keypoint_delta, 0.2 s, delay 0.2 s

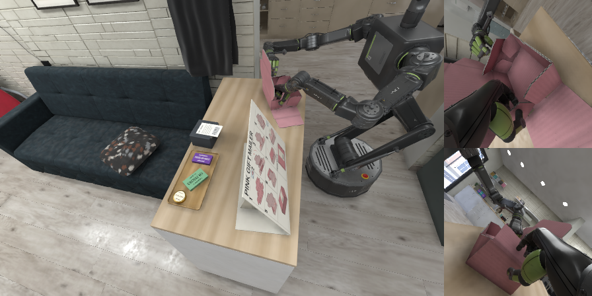R 220 680 1119, -12 70 -70, 13 -69 -71, 26, tips 15 18 124, 15 74 125, 6 43 74, -10 40 66, -21 39 60. L 208 723 909, -40 92 -5, 7 -3 -100, 0, tips 18 -35 106, 20 -50 107, 7 -45 62, -10 -43 56, -22 -42 51. Base. Camera 761, -10 75 65, 99 13 0

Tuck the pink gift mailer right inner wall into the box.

R498488467497529555499542534t500499500i500504501m500500501r500500500l500500500 L505511503502500495501501504t503484491i503513490m500500500r500500500l501500500 B500500500
